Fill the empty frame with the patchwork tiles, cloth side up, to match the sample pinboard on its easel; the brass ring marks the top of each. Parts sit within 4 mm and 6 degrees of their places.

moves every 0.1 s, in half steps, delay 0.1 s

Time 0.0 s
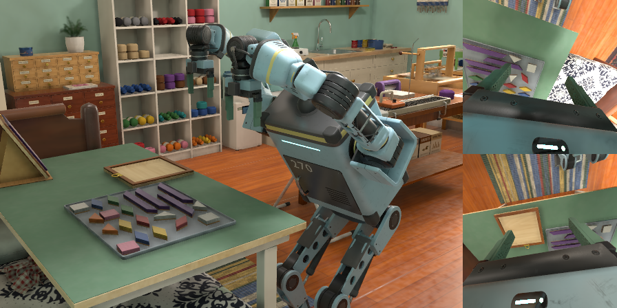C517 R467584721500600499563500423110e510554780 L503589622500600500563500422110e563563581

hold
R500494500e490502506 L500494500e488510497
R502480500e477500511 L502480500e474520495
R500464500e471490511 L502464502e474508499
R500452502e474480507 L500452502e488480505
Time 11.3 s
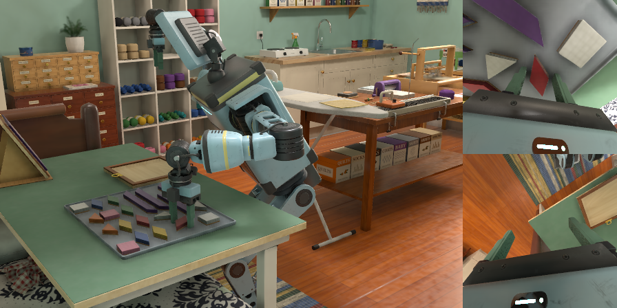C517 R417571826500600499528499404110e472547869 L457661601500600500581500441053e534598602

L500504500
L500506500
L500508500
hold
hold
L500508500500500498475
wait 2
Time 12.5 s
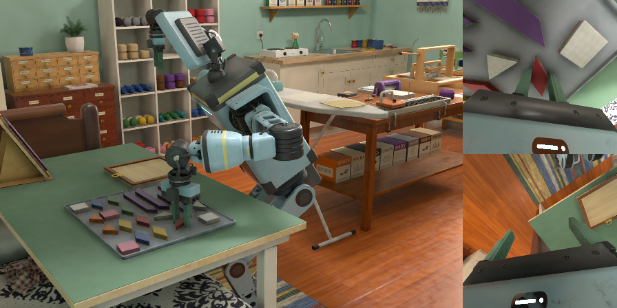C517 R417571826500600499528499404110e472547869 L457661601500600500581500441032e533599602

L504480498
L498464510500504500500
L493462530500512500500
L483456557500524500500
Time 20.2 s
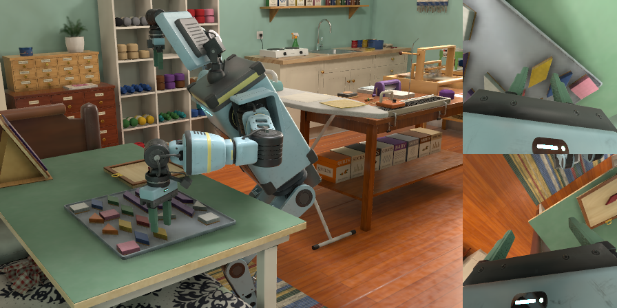C517 R417571826500600499528499404110e472548869 L444656582500600500447500415046e519602600

L500518500
hold
hold
hold
L500498500500500500482
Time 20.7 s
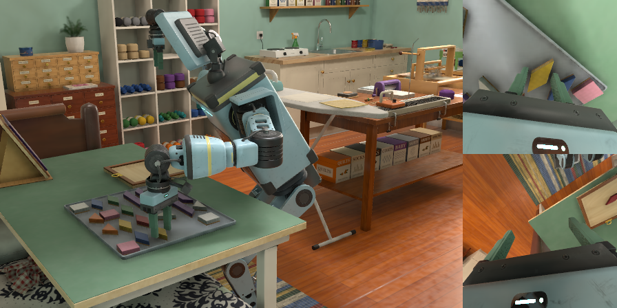C517 R417571826500600499528500404110e472548869 L443659582500600500447500415046e519603600

hold
L500500500
hold
L500490500
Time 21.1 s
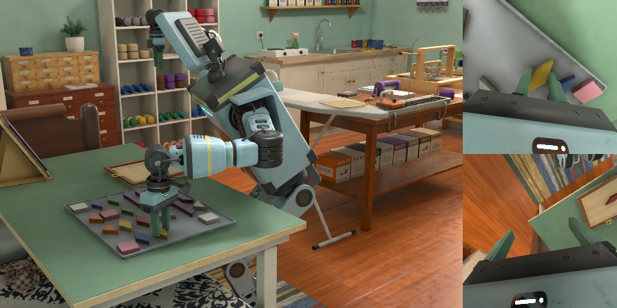C517 R417571826500600499528500404110e472548869 L443659582500600500447500415033e519603600

L500474500e496488498
L499462512500496500495
L496460534500492500500
L493460564502486498500
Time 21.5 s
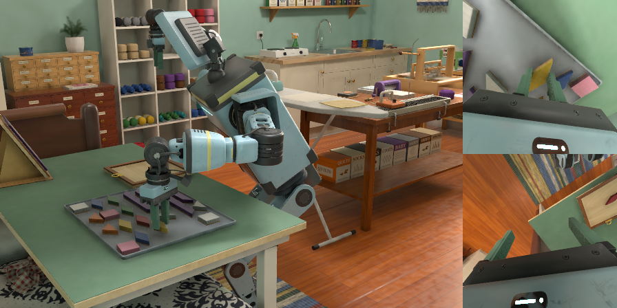C517 R417570825500600499528500404110e472547869 L443653584500600500449500414031e519601600

L490452596502478498500
L487460620500474500500
L486480630500472500500
L486496634502470500500
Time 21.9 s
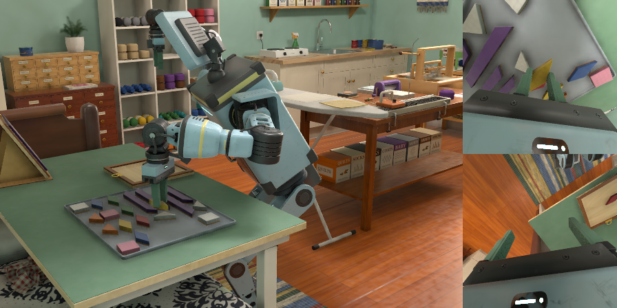C517 R417571826500600499528500404110e472547869 L441645606500600499463499407030e518600600

L484502633502468500500e454500500
L484502633502470498500
L484500635502470498500
L484502635500470500500
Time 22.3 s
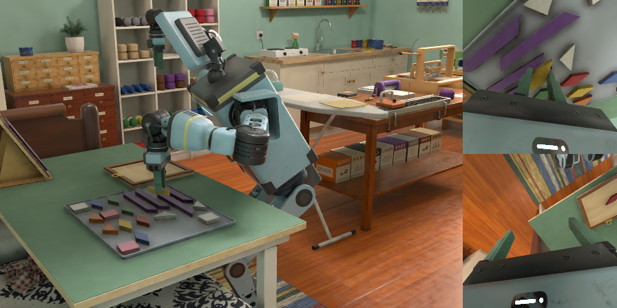C517 R417571825500600499528500404110e472547869 L438645634500600500485500401030e508601600

L484502635500470500500e403502520
L486500634502470500500e397498529
L486500634502468500500e388500543
L486500634502468500500e383504555
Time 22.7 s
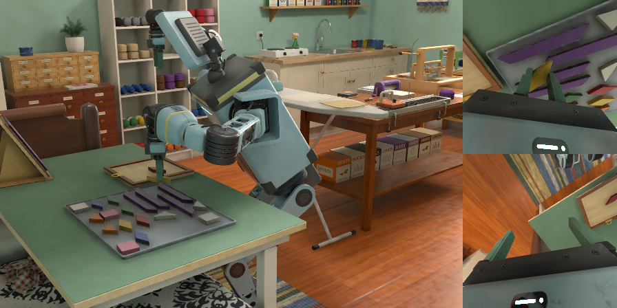C517 R417570825500600500528500404110e472547869 L434645663500600500508500400030e487601604

L484500633502470500500e385498565
L484500633502470500500
L484500633500468500500
L486502634500468500500
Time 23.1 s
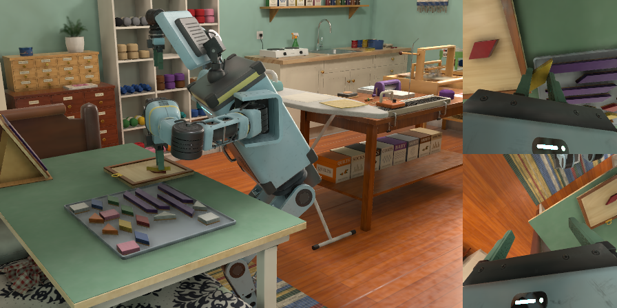C517 R417570825500600500528500404110e472547869 L431645692501600500530500405030e462601618

L486500634502470502500
L486508626502472502500e427494607
L487526612500474500500
L490532588500478500500
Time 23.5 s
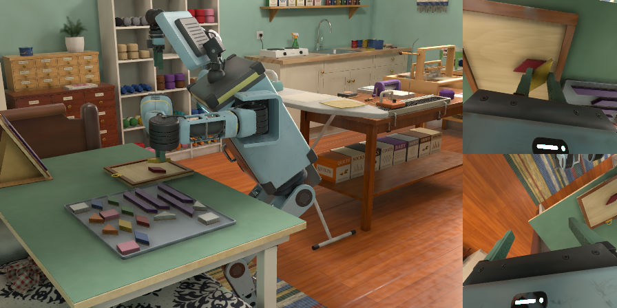C517 R417571826500600500528500404110e472547869 L428646719501600499550499414030e442600641

L493526560502486502500
L495516532502492502500
L497506512
hold
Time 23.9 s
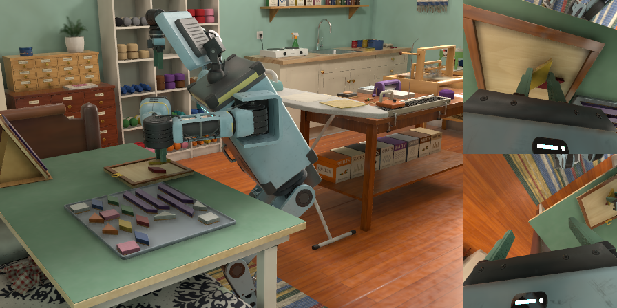C517 R417570826500600499528500404110e472548869 L427651731501600500559499419030e436603654

L500500500
hold
L500504500
L500510500
L500516502
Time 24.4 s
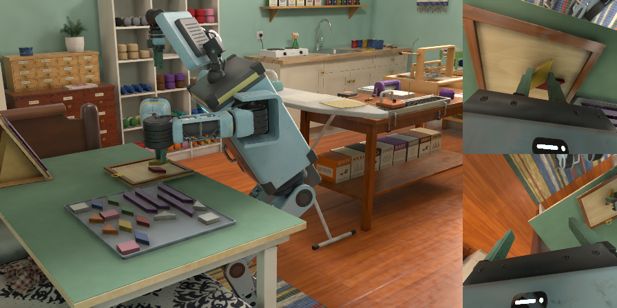C517 R417571826500600499528500404110e472548869 L427652731501600500558500419030e436603655

L500518502
L500518498
L498520494
L498518494
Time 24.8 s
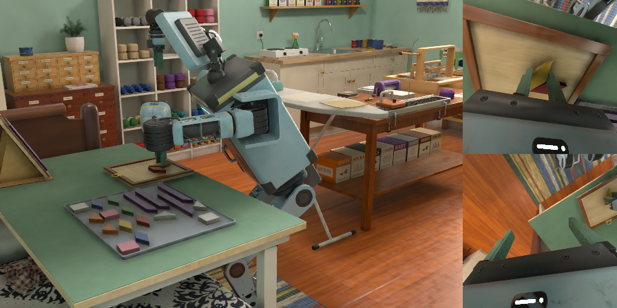C517 R417571826500600499528499404110e472548869 L427655731501600500558500419030e436605655

hold
hold
hold
L500504498500500500511
L500500498
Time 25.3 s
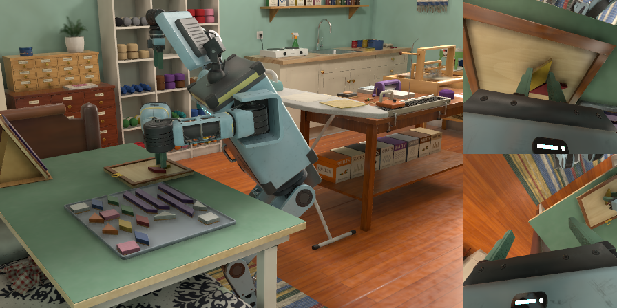C517 R417571826500600499528499404110e472548869 L427656731500600500558500419030e436606654

L500486500
L498472498500502500500
L493466482500512500500
L486464459500526500500
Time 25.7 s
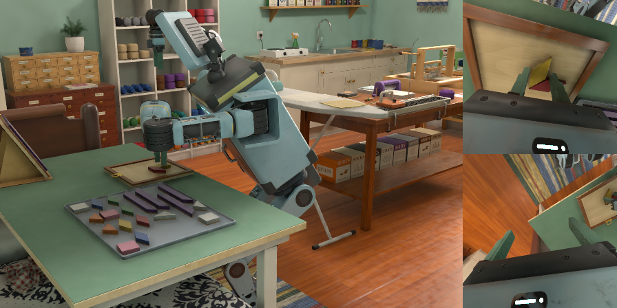C517 R417571826500600499528499404110e472548869 L426653730500600500557500418041e436605654

L475462429500546500500
L466464406500562498500e537476424
L463476396500568498500
L463490396500570500500
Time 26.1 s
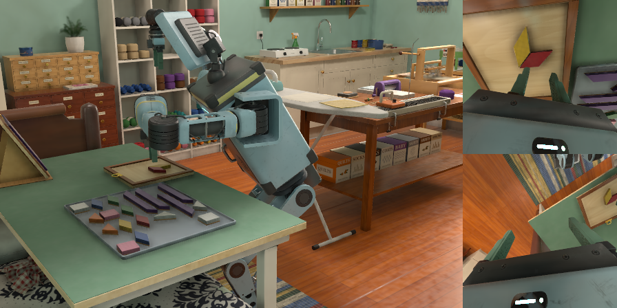C517 R417570825500600499528499404110e472548869 L420645714501600501523500403041e441600642

L463500396500570500500
L463502396498570500500
L463500396498570500500
L465500396500570500500
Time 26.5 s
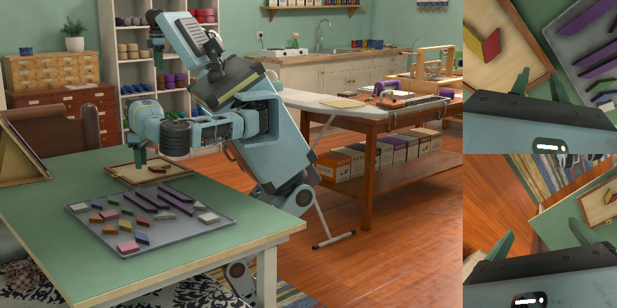C517 R417571825500600499528499404110e472548869 L412645691501600500472500404041e452601628

L465500396500570500500e544496458
L463502396500570502500e540494466
L463504396500570502500
L463512398500570500500
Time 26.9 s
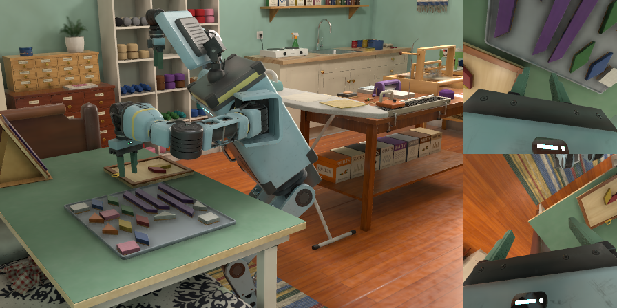C517 R417570826500600499528499404110e472547869 L405645669500600501428501430041e461601619

L466526404498564500500
L470532417498558502500
L479528439500542502500
L486520461500528500500
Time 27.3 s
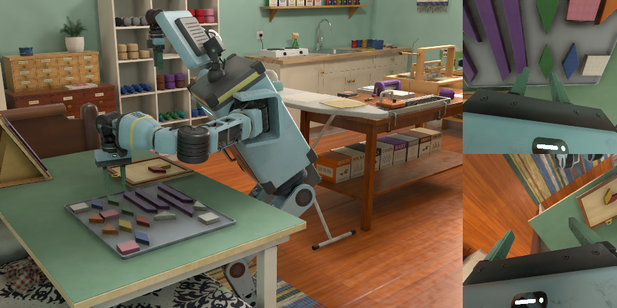C517 R417571825500600499528499404110e472547869 L398650649500600501405501469041e466603615

L493510482498514500500
hold
hold
hold
